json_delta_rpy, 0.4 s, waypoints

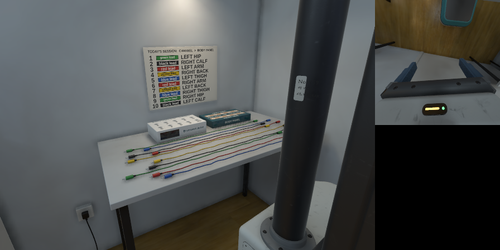R 411 -251 356, 0 0 -100, -17 98 0, 110. Base. Camera -366 16 427, 51 79 -32, 83 -55 -4

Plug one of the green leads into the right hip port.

{"arm": {"position": {"x": 1.9, "y": 2.2, "z": 0.0}, "rotation": {"roll": 0.0, "pitch": 0.0, "yaw": 0.5}}, "base": {"forward": 60.5, "left": 5.6, "turn_left": 9.4}}
